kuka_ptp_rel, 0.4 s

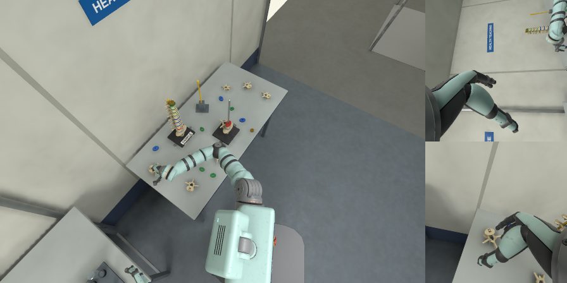R joints 49 59 -33 107 62 -100 130, 604 -293 863, 28 25 -93, 68 -73 1, 44, tips 13 0 105, 12 78 105, 5 36 62. L joints 119 87 -30 119 122 -85 23, 382 161 1368, 83 -5 -56, -23 88 -41, 81, tips 13 10 103, 18 -89 104, 3 -90 105. Torso joints 179. Base. Camera 161 36 2056, 12 -45 -89, -98 -19 -4

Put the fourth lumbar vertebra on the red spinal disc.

R: PTP_REL {A1 2.66, A2 -11.80, A3 -1.89, A4 -22.59, A5 -12.88, A6 -2.06, A7 15.30}
R: GRIP(44.5)
